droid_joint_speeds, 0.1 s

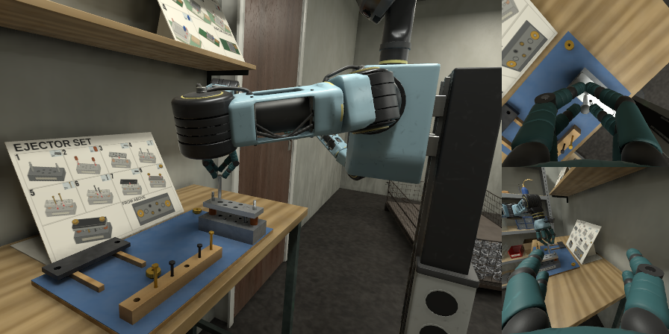R joints 11 30 33 100 -71 92 -147, 473 -321 1157, 46 89 -7, 89 -46 2, 112, tips 19 -66 131, 19 66 131, -19 66 131, -19 -66 131. L joints 75 47 -70 117 -101 87 -71, 456 113 1045, 18 -19 -96, -73 -68 0, 0, tips 19 7 130, 19 -6 130, -19 -14 131, -19 14 131. Torso joints 755. Base. Camera 5 774 1226, 46 -87 -20, -88 -47 4

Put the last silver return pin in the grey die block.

[0.00, 0.00, 0.00, -0.01, 0.00, 0.00, 0.00, 0.00, 0.000, 0.000, 0.000, 0.000, 0.000, 0.000, 0.000, 0.000, 0.000, 0.000, 0.000, 0.000, -0.02, -0.03, -0.03, -0.02, -0.04, -0.03, 0.01, 1.00, 0.000, 0.000, 0.000, 0.000, 0.000, 0.000, 0.000, 0.000, 0.000, 0.000, 0.000, 0.000, 0.000, 0.000, 0.000, 0.00]
